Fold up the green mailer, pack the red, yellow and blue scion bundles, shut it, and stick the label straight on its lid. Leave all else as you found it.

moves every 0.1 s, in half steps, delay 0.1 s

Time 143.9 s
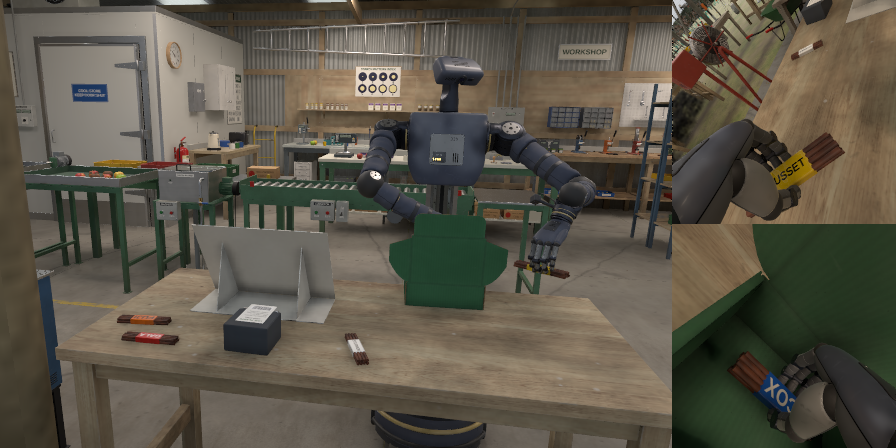C513 R594646628483598509488507401028t515526624i521569625m504568625r487566621l473565609e534559662 L649602575502600502580497560028t515475624i521432626m504433625r488434621l472434610e711559652

Rt500503500i500499500m500499500 L499410502
Rt500499500i500501500m500501500r500501500l500501500 L496416507
R500500500t500498500i500502500m499502500r500502500l500502500 L493432520500496500500
R500498500t500501500i500500499m499500500r501500500l500501500 L488452539500492500500
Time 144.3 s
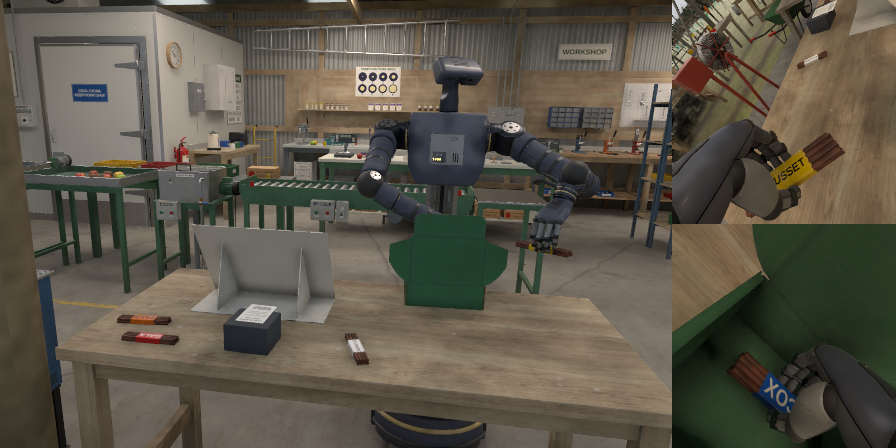C513 R594646628484598509488507401030t515524625i521570625m504569625r487567621l473566609e534559662 L648584576502600502580497560028t515475624i521432626m504433625r488434621l472434610e712554650

R500486500t500500499i500501500m500501500r500501500l500501500 L481480565501486498500
R500468500t500497500i500503500m500503500r500503500l500503500 L473502587503482500500
R500446500 L469514599503480500500
R499430502i500501500e483460486 L467516601501478498500
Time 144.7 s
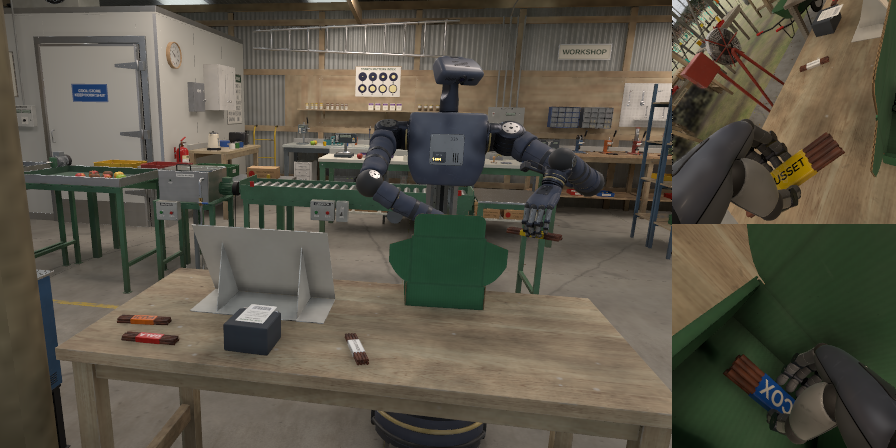C513 R594641628484598509488507401034t515523624i521572625m504571625r487569621l473568609e532557661 L644581591503600503572496569028t515475624i521432626m504433625r488434621l472434610e719555657

R493424505t500499500l500501500e479456488 L466518597501478498500
R485430511497498500500t500498500i500501500m500501500r500504500l500507500e471460494 L464522592502478501500
R466446528493496499500i500501500e450468507 L461526587502478501500
R444458544488496495500t500498500i500502500m500502500r500504500l500506500e429476522 L457530582503478500500
